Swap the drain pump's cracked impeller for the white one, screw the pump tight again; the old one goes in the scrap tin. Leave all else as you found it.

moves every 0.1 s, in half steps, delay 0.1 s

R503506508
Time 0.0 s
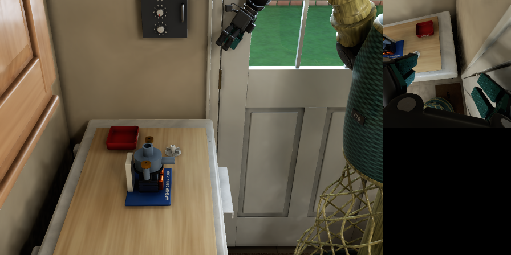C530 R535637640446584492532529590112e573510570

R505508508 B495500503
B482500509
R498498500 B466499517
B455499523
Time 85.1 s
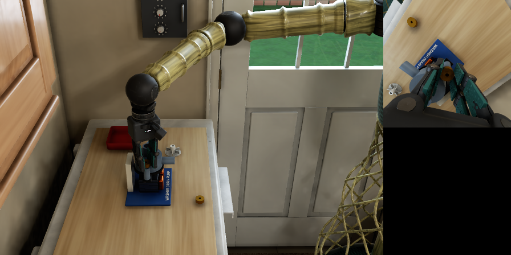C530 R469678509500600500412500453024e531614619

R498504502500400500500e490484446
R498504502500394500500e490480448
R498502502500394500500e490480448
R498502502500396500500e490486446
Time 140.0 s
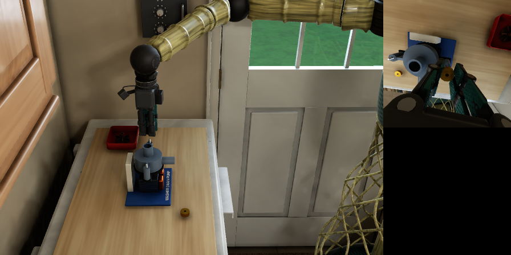C530 R469670543500600500511500599023e538603648

R500524500
R500524502
R500524502
R498524502
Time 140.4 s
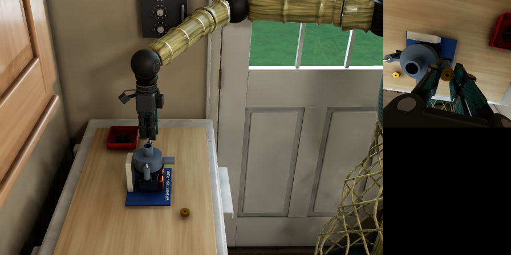C530 R469674543500600500511500599023e538604648

R498522500
R498522500e480502450
hold
hold
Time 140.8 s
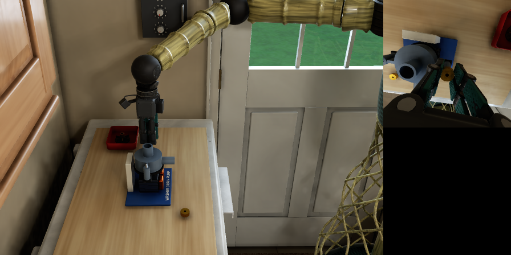C530 R469678543500600500511500599023e538605647

hold
R498510502500542498500
R498510502500584498500e484494458
R498510502500602500500e484500458
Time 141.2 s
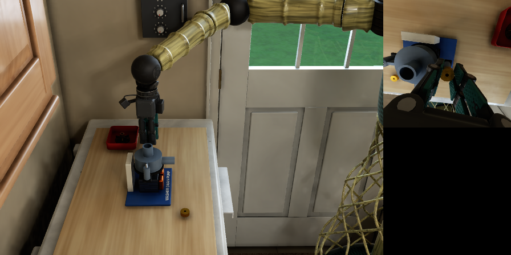C530 R469678543500600500522500597023e538605647

R498510502500604500500e482496456
R498510502500606500500e482494456
R498510502500606500500e482494456
R498510502498604498500e482496456
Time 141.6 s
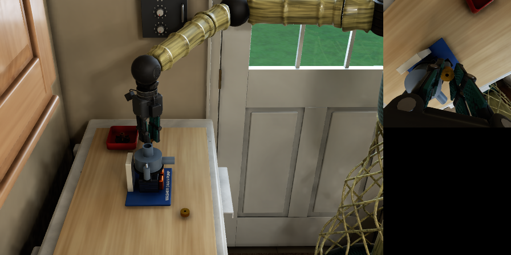C530 R469678543500600500583500555023e538607647

R498508502498604500500e484494460
R498508502500604500500e482494456
R498508502500606500500e482494456
R498508502500606500500e482494456
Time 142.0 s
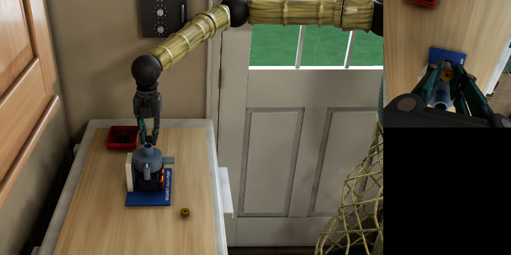C530 R469678543500600500598500483023e538608647

R498508502500604500500e482492456
R498508502498604500500e484494460
R498508502498606500500e484496460
R498508502500606498500e484496458
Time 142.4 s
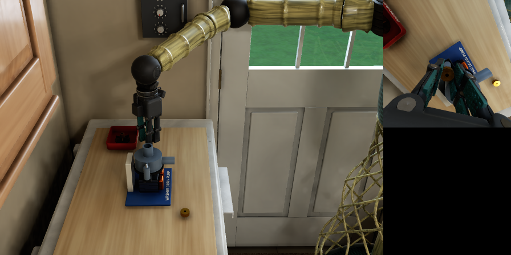C530 R469678543500600500559500419023e538608647

R498508502500604498500e484496458
R498508502500604500500e484498458
R498508502500604500500e484498458
R498508502498604500500e482492458
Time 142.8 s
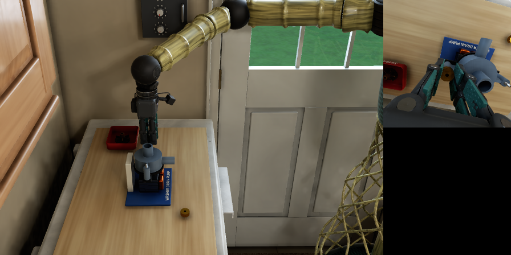C530 R469678543500600500486500401023e539610647

R498508502498606500500e482494458
R498508502498606500500e484498460
R498508502500598500500e484498458
R498508502500562500500
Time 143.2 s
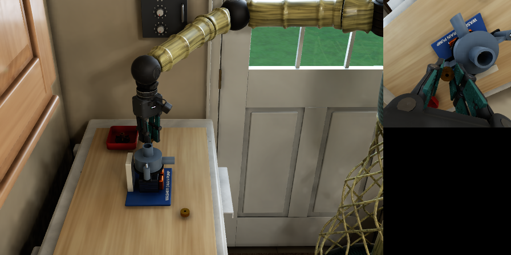C530 R469678543500600500421500439023e539610647

hold
hold
hold
R498508502500488500514
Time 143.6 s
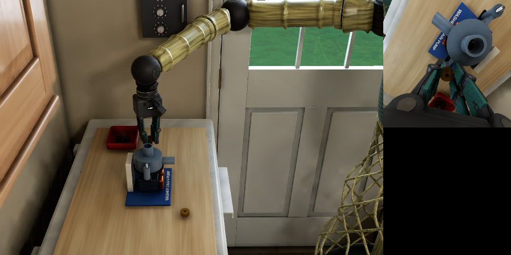C530 R469678543500600500407500463023e539611647

R498508502500470500500
R498506502500440498500e482486458
R500502500500414498500e484488460
R500502500500402500500
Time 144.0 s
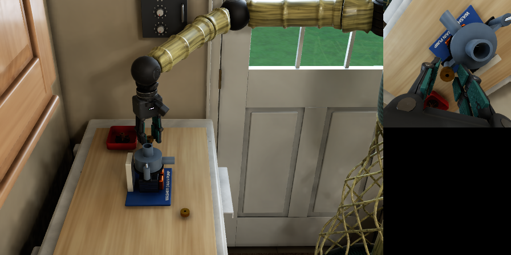C530 R469679543500600500419500442037e539610647

R498502500500398500500e482484458
R498502502500398500500
R498502502500398498500e482486458
R498500502500398498500
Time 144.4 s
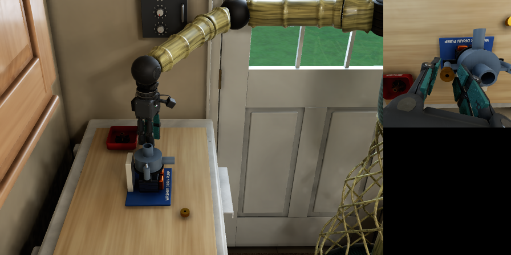C530 R469678543500600500479500402037e539609647

R498504500500398500500e480488454
R498502500500398500500
R500504500500398498500e482488456
R498502502500398498500
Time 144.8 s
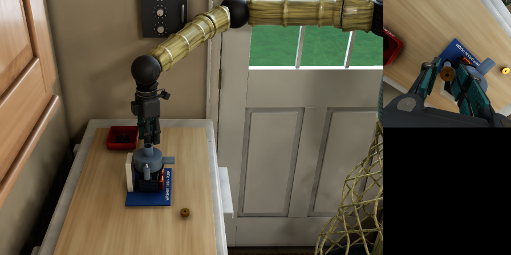C530 R469678543500600500553500415037e538608647

R500506502500398500500e482488458
R498504500500398500500
R498504500500398500500e484488460
R498502500500398500500
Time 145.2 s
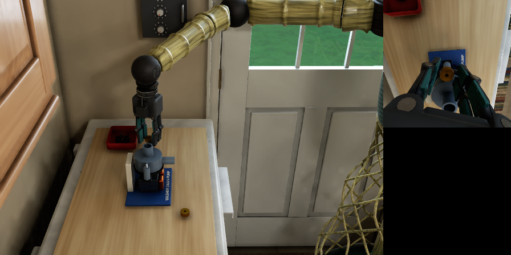C530 R469678543500600501597500474037e538607647

R500504502500398498500e484488460
R498502502500398498500
R498506502500398498500e482488456
R498504500498398500500
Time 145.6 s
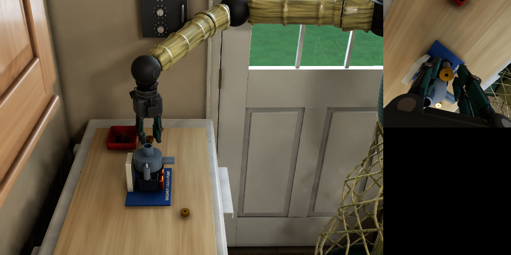C530 R469678543500600500588499548037e538606647

R500506500500398500500e484488460
R498502500500398500500
R498504500500396500500e482488456
R498504502500398500500
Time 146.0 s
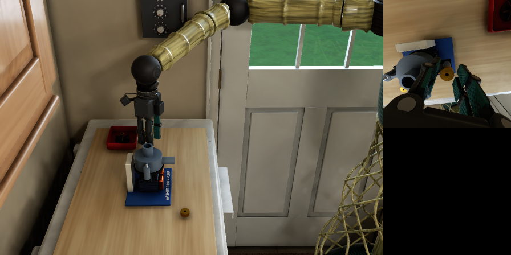C530 R469678543500600500530500595037e538605647

R500506502500402498481e482488456
R498504502500442498500
R498504500500496500500
R498504502500548500500e484488460
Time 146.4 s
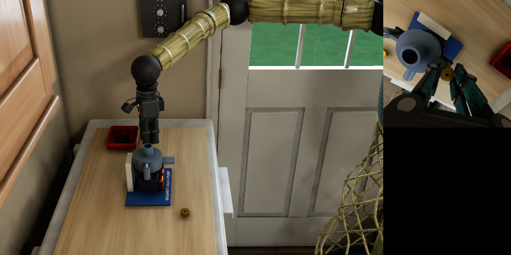C530 R469678543500600500468500595024e538605647

R498504502498582500500e484496460
R498504502500598500500
R498504502500602500500e482490456
R498504502500602500500
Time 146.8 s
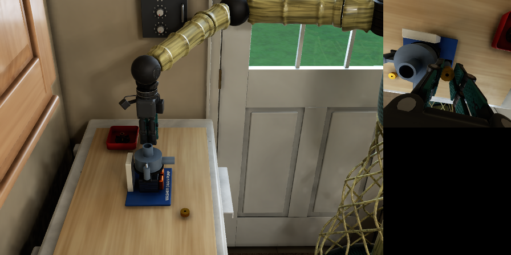C530 R469678543500600500518500598023e538606647

R498504502500602500500e482494456
R498504502500602500500
R498504502498602500500e484494460
R498506502500602500500e484496458
